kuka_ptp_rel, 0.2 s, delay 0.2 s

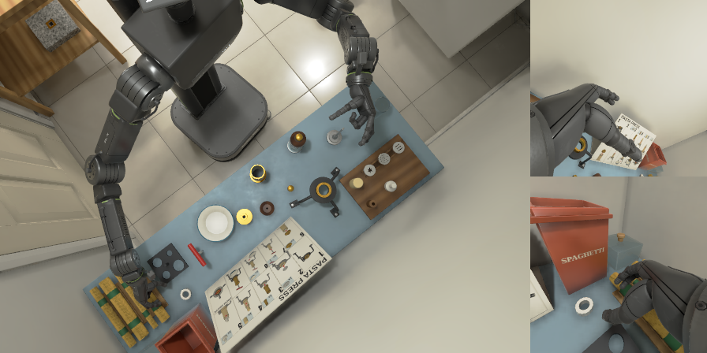R joints -7 55 27 73 47 -47 54, 457 -687 94, 52 19 -83, 35 -94 0, 47, tips 13 9 105, 20 70 106, 5 69 105, -8 33 56, -18 33 50. L joints 53 35 -28 111 68 -51 94, 559 52 435, 5 -100 -6, -99 -6 13, 81, tips 13 11 103, 20 -89 104, 5 -89 105, -8 -34 56, -18 -33 50. Torso joints 691. Base. Camera 525 -231 1255, -5 7 -100, 75 66 0

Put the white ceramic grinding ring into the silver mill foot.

R: PTP_REL {A1 5.37, A2 -2.12, A3 -5.08, A4 -4.38, A5 -2.44, A6 2.85, A7 -0.30}
R: GRIP(47.1)
